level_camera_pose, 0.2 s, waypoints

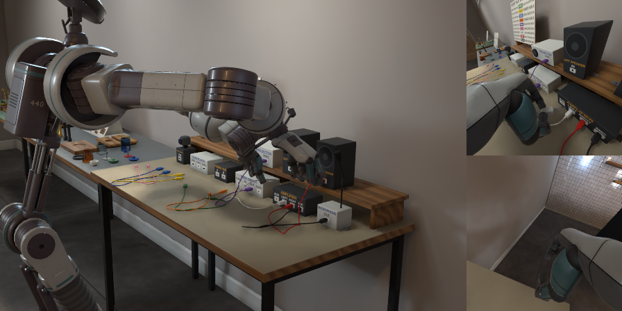R 228 533 1672, 21 97 15, 58 0 -81, 20, tips 24 30 133, 25 86 135, 9 54 93. L 106 650 2058, 36 93 8, 23 -1 -97, 1, tips 24 -42 133, 27 -70 136, 9 -55 79. Base. Camera 1571, 0 26 97, 100 0 0
R557633668521597515558500419020t500500500i500500500m500500500 L527662764536593508523499403001t500500500i500500500m500500500 B500500500

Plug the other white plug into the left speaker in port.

R557634668521597515558500419020m500500499 L531661768532593519549500413000t505473484i506526480
